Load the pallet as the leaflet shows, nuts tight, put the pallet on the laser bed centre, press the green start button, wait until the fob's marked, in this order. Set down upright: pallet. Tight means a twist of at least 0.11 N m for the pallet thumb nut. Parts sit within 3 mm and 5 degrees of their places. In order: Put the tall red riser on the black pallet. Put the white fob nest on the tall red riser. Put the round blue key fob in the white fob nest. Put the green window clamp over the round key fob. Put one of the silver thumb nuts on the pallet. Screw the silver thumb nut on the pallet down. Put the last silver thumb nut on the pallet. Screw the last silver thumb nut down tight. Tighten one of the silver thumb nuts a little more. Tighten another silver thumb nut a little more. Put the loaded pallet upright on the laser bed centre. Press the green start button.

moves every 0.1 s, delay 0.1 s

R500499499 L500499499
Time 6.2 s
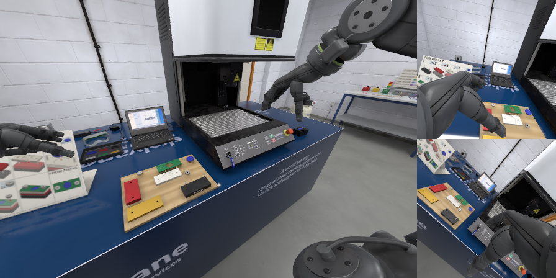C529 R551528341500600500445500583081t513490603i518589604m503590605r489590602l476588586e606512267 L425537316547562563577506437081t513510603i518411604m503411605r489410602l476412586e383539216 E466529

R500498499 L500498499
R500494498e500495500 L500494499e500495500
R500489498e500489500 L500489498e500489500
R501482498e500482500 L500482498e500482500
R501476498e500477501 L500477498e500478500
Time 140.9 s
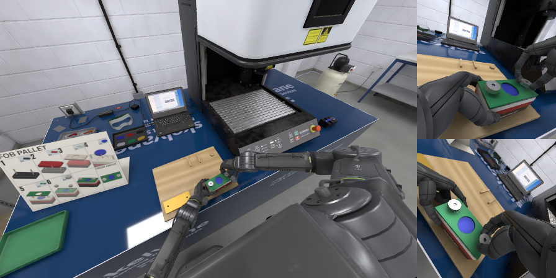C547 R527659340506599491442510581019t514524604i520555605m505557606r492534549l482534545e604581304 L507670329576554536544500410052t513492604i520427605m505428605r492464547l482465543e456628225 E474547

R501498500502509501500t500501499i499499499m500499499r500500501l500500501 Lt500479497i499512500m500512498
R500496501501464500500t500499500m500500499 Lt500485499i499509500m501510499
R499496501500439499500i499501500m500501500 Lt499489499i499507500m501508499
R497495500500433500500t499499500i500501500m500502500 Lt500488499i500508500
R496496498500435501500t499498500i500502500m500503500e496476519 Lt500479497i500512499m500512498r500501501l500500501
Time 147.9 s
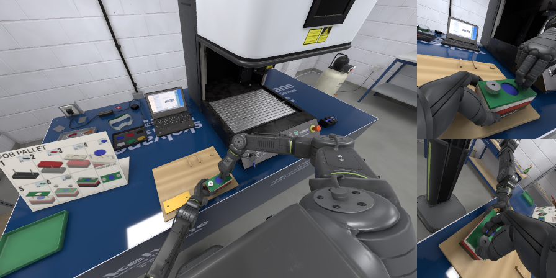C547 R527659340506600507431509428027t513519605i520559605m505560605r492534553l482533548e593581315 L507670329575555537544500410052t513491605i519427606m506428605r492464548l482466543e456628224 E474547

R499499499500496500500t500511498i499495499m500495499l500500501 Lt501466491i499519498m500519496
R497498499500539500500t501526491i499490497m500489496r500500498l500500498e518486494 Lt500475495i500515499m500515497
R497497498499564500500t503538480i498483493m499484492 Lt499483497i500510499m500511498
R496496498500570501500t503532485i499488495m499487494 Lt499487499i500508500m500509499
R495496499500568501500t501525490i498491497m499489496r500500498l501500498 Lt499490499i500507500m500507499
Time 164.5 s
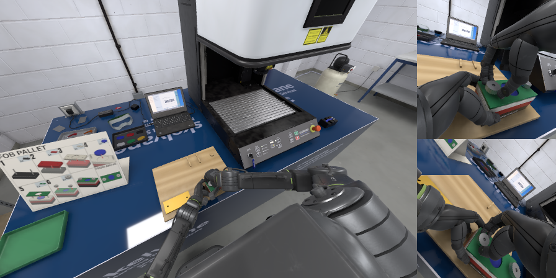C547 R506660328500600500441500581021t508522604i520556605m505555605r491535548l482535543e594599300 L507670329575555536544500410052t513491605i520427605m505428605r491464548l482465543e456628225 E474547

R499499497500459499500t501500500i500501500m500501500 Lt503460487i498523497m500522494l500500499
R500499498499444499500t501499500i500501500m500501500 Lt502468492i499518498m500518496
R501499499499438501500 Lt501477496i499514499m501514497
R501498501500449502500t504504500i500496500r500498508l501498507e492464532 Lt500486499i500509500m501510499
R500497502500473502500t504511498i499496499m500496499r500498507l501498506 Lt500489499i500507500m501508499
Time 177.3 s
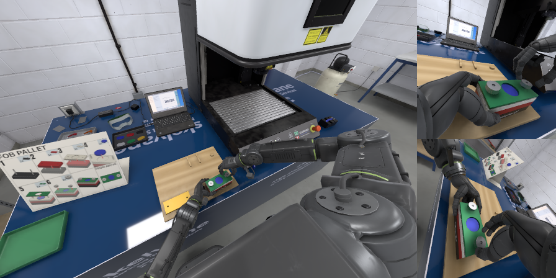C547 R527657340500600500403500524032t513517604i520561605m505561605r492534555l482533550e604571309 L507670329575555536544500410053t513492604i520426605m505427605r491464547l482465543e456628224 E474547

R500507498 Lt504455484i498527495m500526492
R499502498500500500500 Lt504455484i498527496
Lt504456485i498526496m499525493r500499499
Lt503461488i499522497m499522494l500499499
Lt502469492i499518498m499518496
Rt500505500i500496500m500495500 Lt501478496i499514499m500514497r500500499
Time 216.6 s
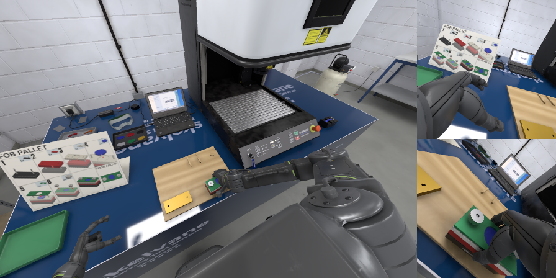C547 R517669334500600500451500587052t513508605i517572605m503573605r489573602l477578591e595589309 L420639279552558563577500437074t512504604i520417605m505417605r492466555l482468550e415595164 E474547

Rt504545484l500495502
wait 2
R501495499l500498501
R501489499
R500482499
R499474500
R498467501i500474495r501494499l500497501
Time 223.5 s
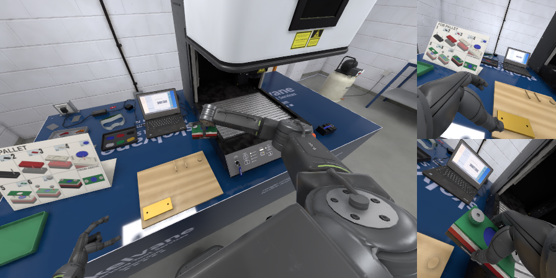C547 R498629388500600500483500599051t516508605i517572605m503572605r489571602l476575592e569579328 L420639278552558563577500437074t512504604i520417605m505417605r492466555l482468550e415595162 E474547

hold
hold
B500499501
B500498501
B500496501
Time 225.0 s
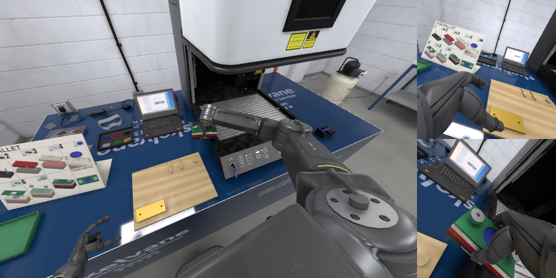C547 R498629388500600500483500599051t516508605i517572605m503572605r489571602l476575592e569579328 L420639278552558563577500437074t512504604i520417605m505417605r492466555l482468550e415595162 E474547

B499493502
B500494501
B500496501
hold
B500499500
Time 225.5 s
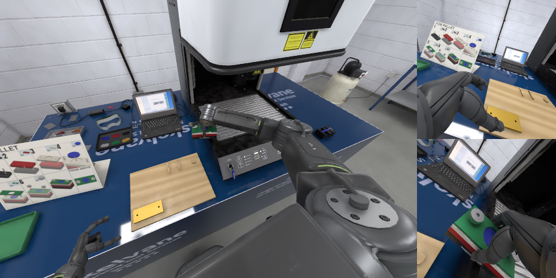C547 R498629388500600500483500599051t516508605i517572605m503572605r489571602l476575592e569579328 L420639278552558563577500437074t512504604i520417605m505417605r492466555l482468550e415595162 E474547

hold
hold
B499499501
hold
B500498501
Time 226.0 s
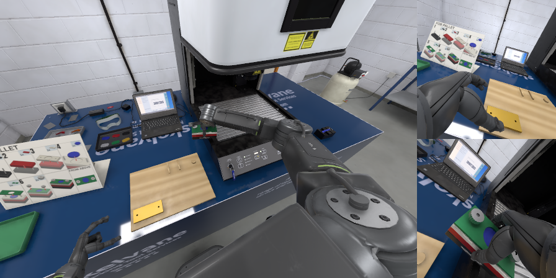C547 R498629388500600500483500599051t516508605i517572605m503572605r489571602l476575592e569579328 L420639278552558563577500437074t512504604i520417605m505417605r492466555l482468550e416595162 E474547

B500498500
B500497500
B500497501
B500497501
B499497501
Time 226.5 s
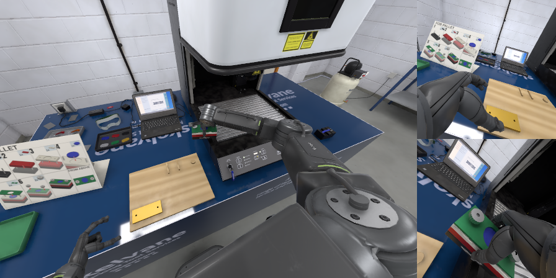C547 R498629388500600500483500599051t516508605i517572605m503572605r489571602l476575592e569579328 L420639278552558563577500437074t512504604i520417605m505417605r492466555l482468550e415595162 E474547

B499496501
B500496501
B500496501
B499496501
B499495501
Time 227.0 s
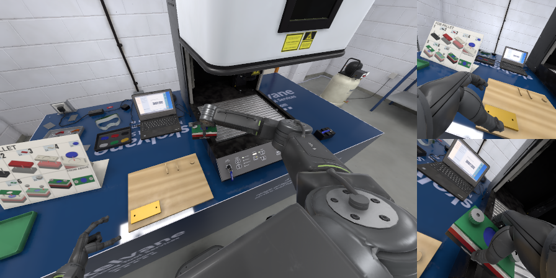C547 R498629388500600500483500599051t516508605i517572605m503572605r489571602l476575592e569579328 L420639278552558563577500437074t512504604i520417605m505417605r492466555l482468550e415595162 E474547

B500495501
B500495501
B499495501
B499495501
B500495502
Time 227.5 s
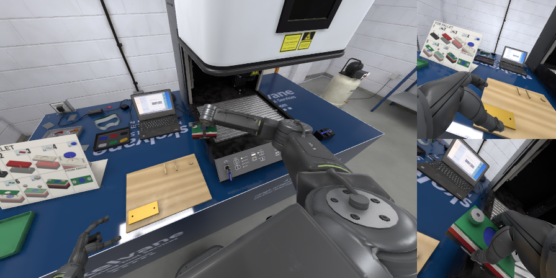C547 R498629388500600500483500599051t516508605i517572605m503572605r489571602l476575592e569579328 L420639278552558563577500437074t512504604i520417605m505417605r492466555l482468550e415595162 E474547

B500494502
B499494501
B499495501
B499495501
B500494501
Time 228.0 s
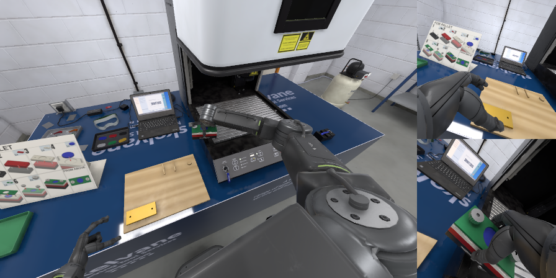C547 R498629388500600500483500599051t516508605i517572605m503572605r489571602l476575592e569579328 L420639278552558563577500437074t512504604i520417605m505417605r492466555l482468550e415595162 E474547

B500494501
B499495502
B499495502
B500495501
B500495501
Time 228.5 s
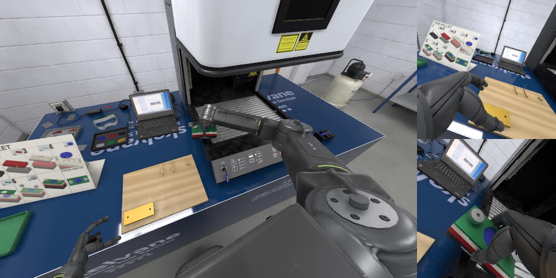C547 R498629388500600500483500599051t516508605i517572605m503572605r489571602l476575592e569579328 L420639278552558563577500437074t512504604i520417605m505417605r492466555l482468550e415595162 E474547

B499495501
B499496501
B500496501
B500496501
B499496501
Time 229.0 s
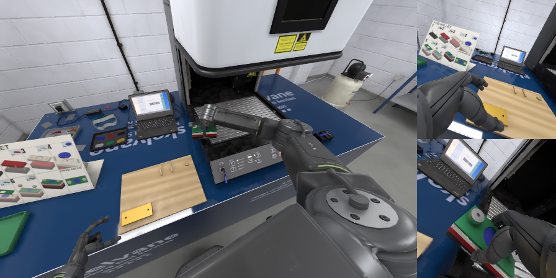C547 R498629388500600500483500599051t516508605i517572605m503572605r489571602l476575592e569579328 L420639278552558563577500437074t512504604i520417605m505417605r492466555l482468550e415595162 E474547

B499496501
B500497501
B500497501
B500497501
hold
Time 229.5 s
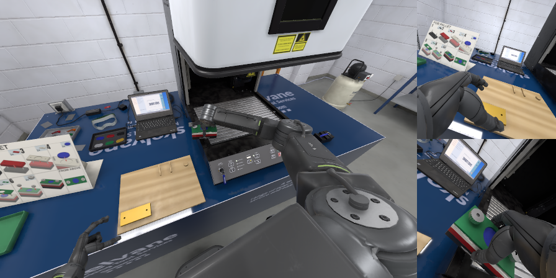C547 R498629388500600500483500599051t516508605i517572605m503572605r489571602l476575592e569579328 L420639278552558563577500437074t512504604i520417605m505417605r492466555l482468550e415595162 E474547

B500498500
hold
hold
B500499500
hold
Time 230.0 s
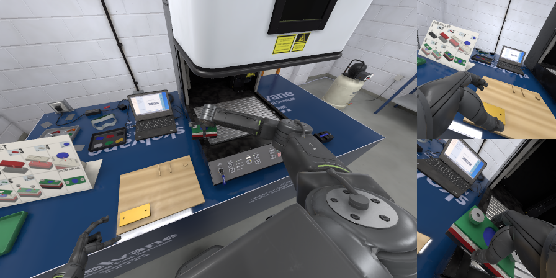C547 R498629388500600500483500599051t516508605i517572605m503572605r489571602l476575592e569579328 L420639278552558563577500437074t512504604i520417605m505417605r492466555l482468550e415595162 E474547

hold
B499499501
B499497501
B499495501
B500494501
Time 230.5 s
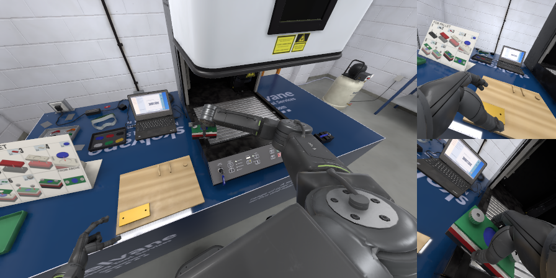C547 R498629388500600500483500599051t516508605i517572605m503572605r489571602l476575592e569579328 L420639278552558563577500437074t512504604i520417605m505417605r492466555l482468550e416595162 E474547

B500492502
B499491503
B499491503
B499490502
B499490502
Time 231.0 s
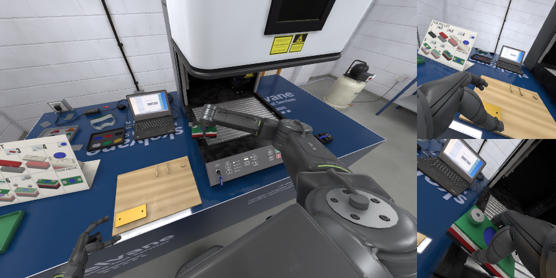C547 R498629388500600500483500599051t516508605i517572605m503572605r489571602l476575592e569579328 L420639278552558563577500437074t512504604i520417605m505417605r492466555l482468550e415595162 E474547

B499490502
B499491502
B499492502
B499493502
B499494502
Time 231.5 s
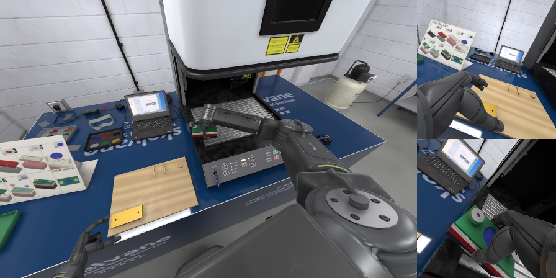C547 R498629388500600500483500599051t516508605i517572605m503572605r489571602l476575592e569579328 L420639278552558563577500437074t512504604i520417605m505417605r492466555l482468550e415595162 E474547

B499495501
hold
hold
hold
B500499501
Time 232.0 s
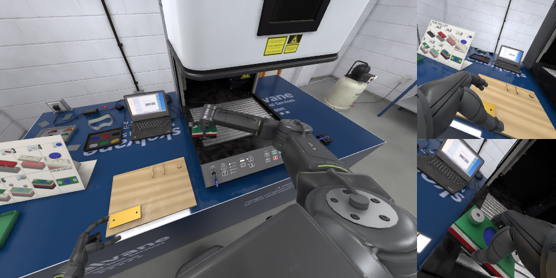C547 R498629388500600500483500599051t516508605i517572605m503572605r489571602l476575592e569579328 L420639278552558563577500437074t512504604i520417605m505417605r492466555l482468550e415595162 E474547

hold
B500499500
B500498500
hold
B500498501
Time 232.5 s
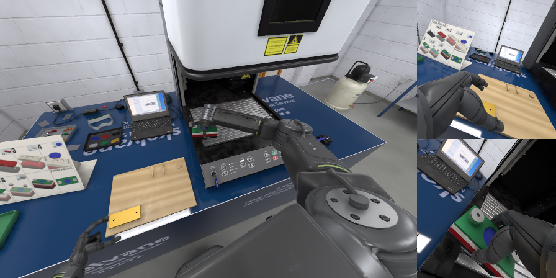C547 R498629388500600500483500599051t516508605i517572605m503572605r489571602l476575592e569579328 L420639278552558563577500437074t512504604i520417605m505417605r492466555l482468550e415595162 E474547

B500497501
B500496501
B499496501
B499497501
B500496501
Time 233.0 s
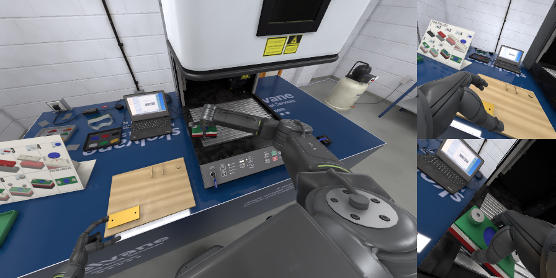C547 R498629388500600500483500599051t516508605i517572605m503572605r489571602l476575592e569579328 L420639278552558563577500437074t512504604i520417605m505417605r492466555l482468550e415595162 E474547

B500496501
B499496501
B499496501
B500495501
B500495501
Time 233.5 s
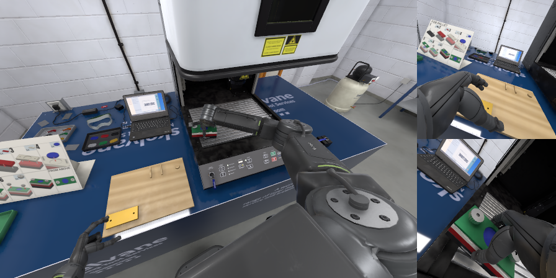C547 R498629388500600500483500599051t516508605i517572605m503572605r489571602l476575592e569579328 L420639278552558563577500437074t512504604i520417605m505417605r492466555l482468550e415595162 E474547

B499495501
B499494501
B500494501
B500495502
B499495502
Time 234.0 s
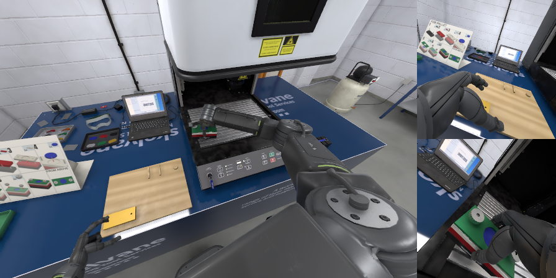C547 R498629388500600500483500599051t516508605i517572605m503572605r489571602l476575592e569579328 L420639278552558563577500437074t512504604i520417605m505417605r492466555l482468550e415595162 E474547

B499494501
B499494501
B499495501
B500495501
B500495501
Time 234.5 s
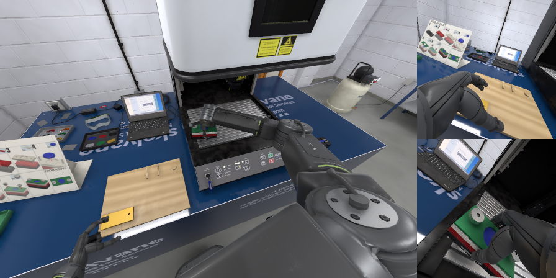C547 R498629388500600500483500599051t516508605i517572605m503572605r489571602l476575592e569579328 L420639278552558563577500437074t512504604i520417605m505417605r492466555l482468550e415595162 E474547

B499495502
B499495502
B500495501
B500495501
B499495501
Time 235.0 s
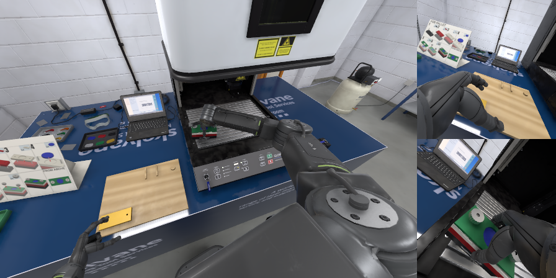C547 R498629388500600500483500599051t516508605i517572605m503572605r489571602l476575592e569579328 L420639278552558563577500437074t512504604i520417605m505417605r492466555l482468550e415595162 E474547

B499495501
B500496501
B500497501
B500497501
B499496501
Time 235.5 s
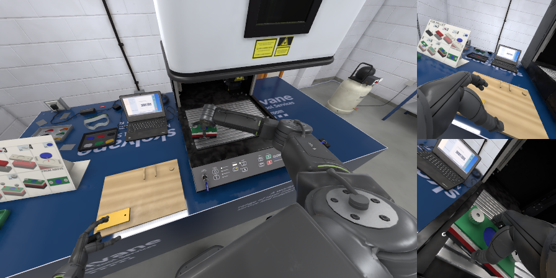C547 R498629388500600500483500599051t516508605i517572605m503572605r489571602l476575592e569579328 L420639278552558563577500437074t512504604i520417605m505417605r492466555l482468550e415595162 E474547

hold
B500497501
hold
B500498500
B500498500
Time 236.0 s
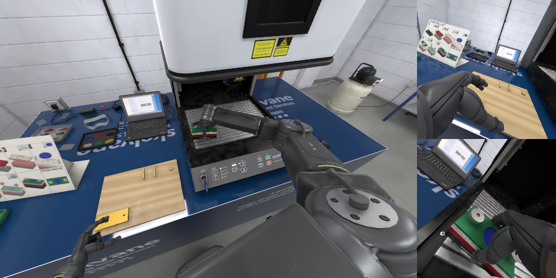C547 R498629388500600500483500599051t516508605i517572605m503572605r489571602l476575592e569579328 L420639278552558563577500437074t512504604i520417605m505417605r492466555l482468550e415595162 E474547

hold
hold
hold
B499498501
B499491502
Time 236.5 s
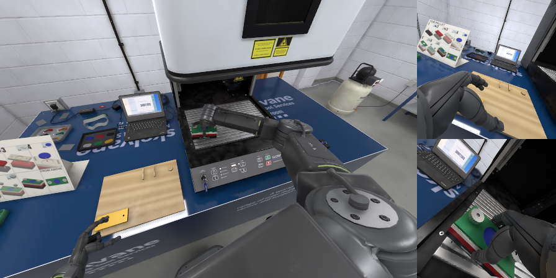C547 R498629388500600500483500599051t516508605i517572605m503572605r489571602l476575592e569579328 L420639278552558563577500437074t512504604i520417605m505417605r492466555l482468550e415595162 E474547

B498480505
B497468508
B495457511
B495448512
B495443514
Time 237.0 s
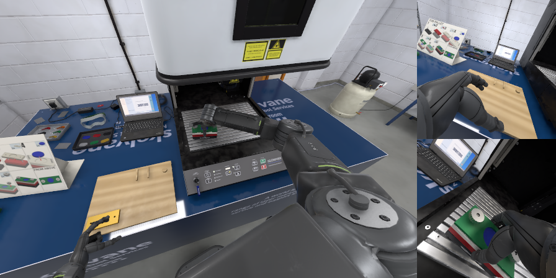C547 R499629388500600500483500599051t516508605i517572605m503572605r489571602l476575592e569579327 L421639278552558563577500436074t512504604i520417605m505417605r492466555l482468550e414595162 E474547

B494441514
B494442514
B495445514
B496452512
B496461509
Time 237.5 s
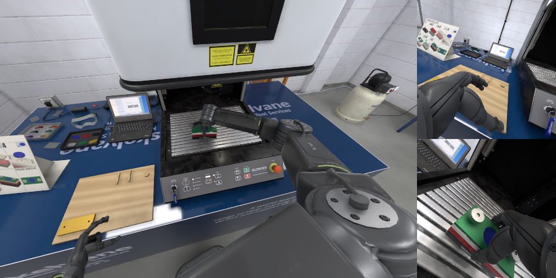C547 R498629388500600500483500599051t516508605i517572605m503572605r489571602l476575592e566579327 L420639278552558563577500437074t512504604i520417605m505417605r492466555l482468550e412595162 E474547

B497473507
B498485504
hold
hold
hold
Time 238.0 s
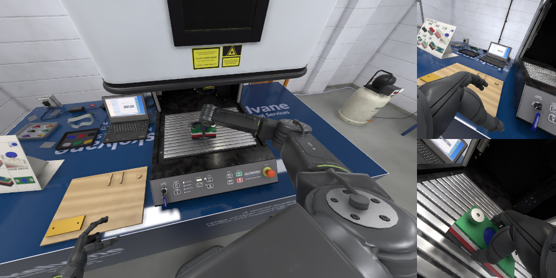C547 R497629388500600500483500599051t516508605i517572605m503572605r489571602l476575592e568579328 L419639278552558563577500437074t512504604i520417605m505417605r492466555l482468550e414594162 E474547

hold
hold
hold
hold
hold
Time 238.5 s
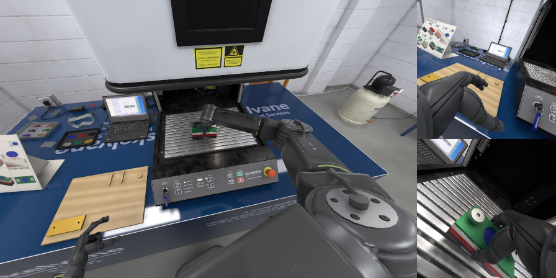C547 R498629388500600500483500599051t516508605i517572605m503572605r489571602l476575592e569579328 L420639278552558563577500437074t512504604i520417605m505417605r492466555l482468550e415595162 E474547

hold
R501494511500499499500
R504497526500497499500
R506499541499496499500
R506500547499495499500
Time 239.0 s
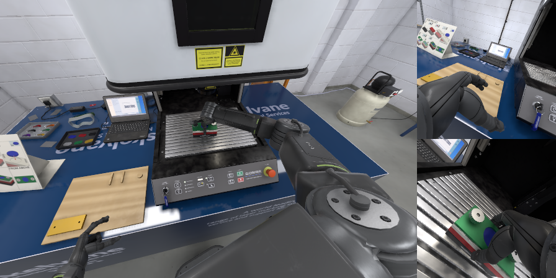C547 R499630394501600499481501598051t516508605i517572605m503571605r489571602l476575592e567579329 L420639278552558563577500437074t512504604i520417605m505417605r492466555l482468550e416595163 E474547

R506499549500495499500
R505501544500495499500
R504505529501497499500
R502509513
R501508503
